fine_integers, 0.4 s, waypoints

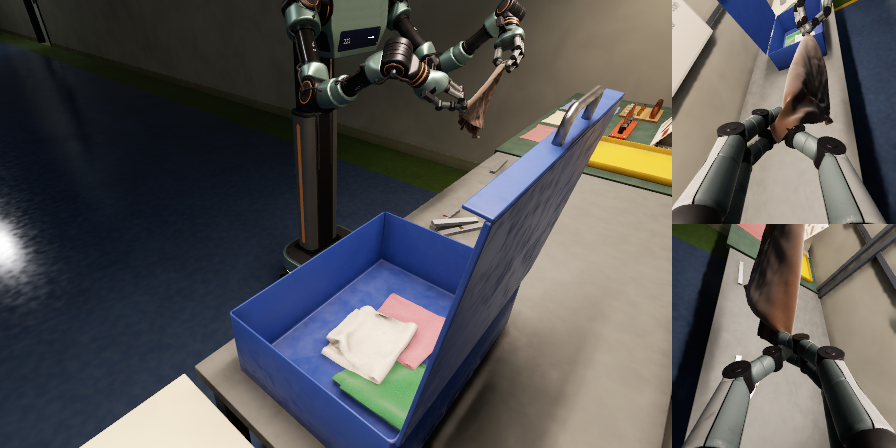R 649 -226 1163, 40 73 -56, 82 0 57, 0, tips 0 1 144, 12 0 146, -12 7 147. L 652 57 1226, 39 -74 -55, -86 -7 -50, 0, tips 0 -2 143, 12 -7 148, -12 -1 145. Base. Camera 1109 -1222 1458, -56 63 -54, 74 67 0
64885,-22600,116265,-16089,-21095,-13957,0,0,130,14407,1151,-40,14574,-1152,749,14658,65230,5744,122618,16822,-19823,13580,0,0,-214,14304,1152,-690,14771,-1151,-71,14547,0,0,0

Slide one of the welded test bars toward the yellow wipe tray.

65026,-23420,116220,-16106,-21105,-13948,0,0,2376,12823,1152,-1890,13489,-1151,-1174,13578,65129,5688,123749,15930,-21177,13955,0,0,-2696,12518,1151,1993,13212,-1152,2013,13242,15,-7,-3
